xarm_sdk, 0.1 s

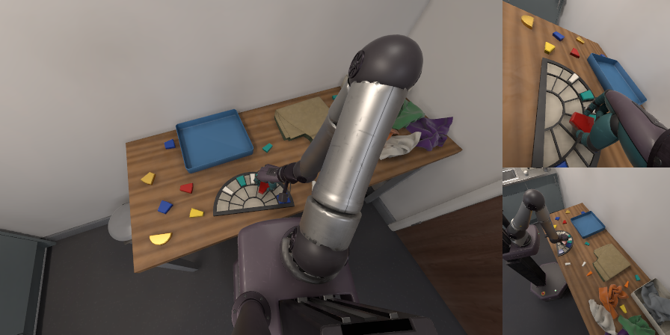R 341 73 51, -1 6 -100, 51 86 5, 18, tips 15 24 124, 15 70 125, 6 45 63, -10 43 56, -22 42 51. Base. Camera 8 149 803, 49 -4 -87, -7 -100 0
arm.set_servo_cartesian([340.5, 73.1, 51.3, 177.1, -2.1, 149.1])
arm.set_gripper_position(163)
arm.move_thumb(14.9, 24.0, 124.1)
arm.move_index(15.1, 69.8, 125.2)
arm.move_middle(6.4, 45.0, 62.6)
arm.move_ring(-9.9, 42.7, 55.8)
arm.move_little(-21.8, 42.1, 50.7)
base.move(0.0, 0.0, 0.0)

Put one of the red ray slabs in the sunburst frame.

arm.set_servo_cartesian([334.6, 82.5, 44.4, 176.8, -2.3, 149.6])
arm.set_gripper_position(30)
arm.move_thumb(16.0, 38.0, 121.0)
arm.move_index(16.9, 56.1, 122.1)
arm.move_middle(6.4, 44.6, 62.9)
arm.move_ring(-10.0, 42.9, 55.7)
arm.move_little(-21.2, 41.6, 51.1)
